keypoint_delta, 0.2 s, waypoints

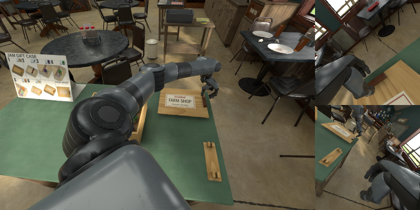R 446 417 -7, 0 100 -1, 29 1 96, 36, tips 17 21 123, 26 73 125, 6 73 125, -13 40 66. L 316 556 584, -15 99 2, -98 -15 11, 35, tips 17 -21 124, 26 -73 124, 6 -73 125, -13 -40 67. Base. Head 52 48. Camera 640, 0 74 67, 100 0 0

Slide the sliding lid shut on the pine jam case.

R499500501502499503499500494t500500500i500500500m500500500r500500500 L500526497495500500504501499t500500500i500500500m500500500r500500500 B500500500 E499500
